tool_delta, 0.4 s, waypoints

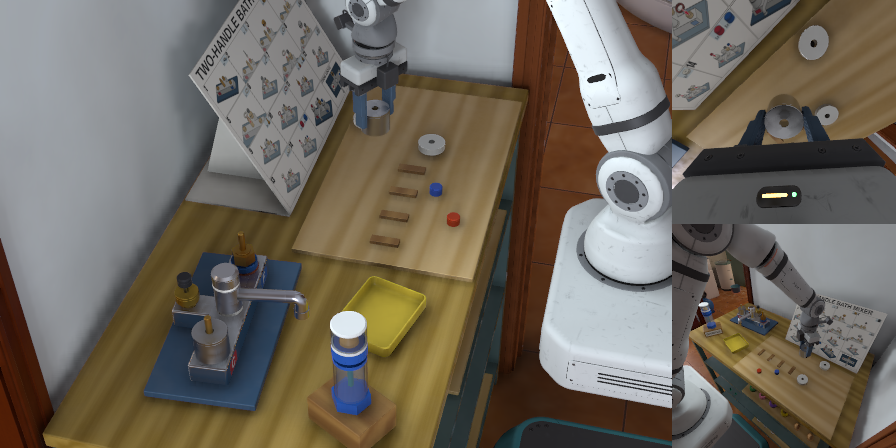R 28 1123 1590, 0 100 1, 77 -1 64, 50. Camera 1230, -2 65 76, 100 3 0

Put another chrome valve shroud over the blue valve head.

R454347461501499500492
